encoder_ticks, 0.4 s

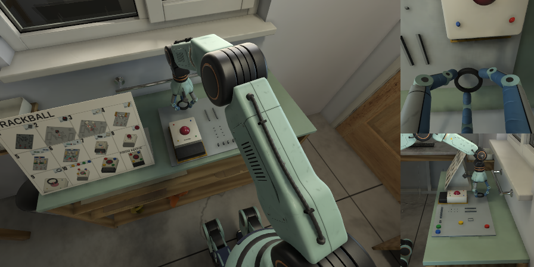R joints -8 49 61 -2 59 -47, 614 92 63, -1 0 -100, 56 83 -1, 52, tips 0 -29 146, 28 17 147, -34 19 147. Torso joints 172. Base. Head -17 57. Camera 46 189 698, 52 -16 -84, -30 -95 0
1954,2610,2738,2025,2724,1517,52,0,-29,146,28,17,147,-34,19,147,172,0,0,2048,1852,2699

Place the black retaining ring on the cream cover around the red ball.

1913,2435,3033,2015,2607,1540,37,0,-25,145,22,13,145,-27,16,146,172,0,0,2048,1852,2699
